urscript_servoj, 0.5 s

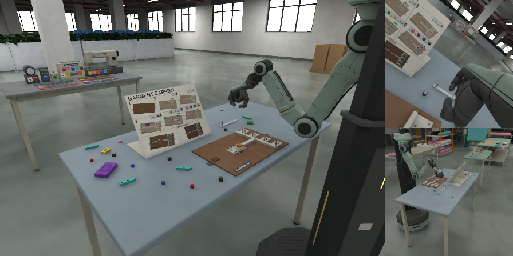R joints -49 13 128 -7 -104 7, 413 373 992, 1 0 -100, 79 61 0, 10, tips 22 36 129, 23 77 130, 8 53 89, -14 48 80. Torso joints 654. Base. Camera -789 650 1387, 92 -2 -40, -2 -100 0
servoj([-0.8546, 0.2275, 2.2302, -0.1256, -1.8152, 0.1228])
rq_move(232)
set_thumb([0.022, 0.036, 0.129])
set_index([0.023, 0.077, 0.130])
set_middle([0.008, 0.053, 0.089])
set_ring([-0.014, 0.048, 0.080])
set_torso([0.654])
set_base([0.000, 0.000, 0.0000])

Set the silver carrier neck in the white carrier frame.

servoj([-0.8540, 0.2274, 2.2313, -0.1246, -1.8150, 0.1229])
rq_move(231)
set_thumb([0.022, 0.035, 0.129])
set_index([0.023, 0.078, 0.130])
set_ring([-0.014, 0.048, 0.079])
set_base([0.022, 0.002, 0.1496])
